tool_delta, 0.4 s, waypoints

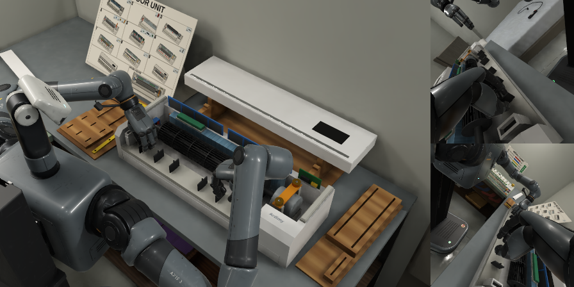R 28 940 782, -5 100 5, -80 -8 60, 15, tips 16 31 123, 25 63 125, 6 62 124, -13 40 67. L -239 1067 1104, 6 100 3, -68 2 73, 14, tips 17 -32 123, 25 -62 124, 6 -62 125, -13 -40 66. Base. Camera 1165, 0 69 72, 100 0 0

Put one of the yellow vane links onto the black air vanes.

R500500500500500500501t500499500i500500500m500501500r500500500 L496499420500500500499t500500500i499501500m500500500r500500500 B500500500
